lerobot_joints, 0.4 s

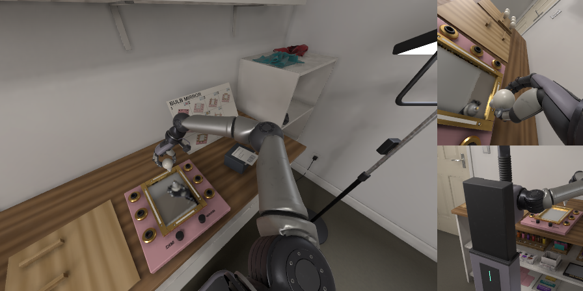R joints 106 50 68 81 -52 -54 -47, 562 -147 127, -1 0 -100, 42 91 0, 39, tips 13 13 104, 20 64 106, 5 64 105, -9 35 47. Torso joints 702. Base. Head -40 43. Camera 114 -56 600, 56 -47 -68, -64 -76 0
{"j1.pos": 106.1, "j2.pos": 49.6, "j3.pos": 67.6, "j4.pos": 81.4, "j5.pos": -51.5, "j6.pos": -54.1, "j7.pos": -46.8, "grip.pos": 48, "thumb_x.pos": 12.6, "thumb_y.pos": 12.5, "thumb_z.pos": 104.5, "index_x.pos": 20.0, "index_y.pos": 63.7, "index_z.pos": 105.5, "middle_x.pos": 5.2, "middle_y.pos": 63.9, "middle_z.pos": 104.8, "ring_x.pos": -9.0, "ring_y.pos": 35.5, "ring_z.pos": 46.8, "t1.pos": 701.6, "forward.pos": 0.0, "left.pos": 0.0, "turn_left.pos": 0.0, "pan.pos": -40.1, "tilt.pos": 42.9}

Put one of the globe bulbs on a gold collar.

{"j1.pos": 99.3, "j2.pos": 48.3, "j3.pos": 71.9, "j4.pos": 60.0, "j5.pos": -42.0, "j6.pos": -77.6, "j7.pos": -83.1, "grip.pos": 30, "thumb_x.pos": 13.7, "thumb_y.pos": 29.5, "thumb_z.pos": 101.5, "index_x.pos": 18.9, "index_y.pos": 54.3, "index_z.pos": 103.3, "middle_x.pos": 5.1, "middle_y.pos": 55.5, "middle_z.pos": 102.7, "ring_x.pos": -9.0, "ring_y.pos": 35.5, "ring_z.pos": 46.7, "t1.pos": 701.6, "forward.pos": 0.0, "left.pos": 0.0, "turn_left.pos": 0.0, "pan.pos": -40.1, "tilt.pos": 42.9}
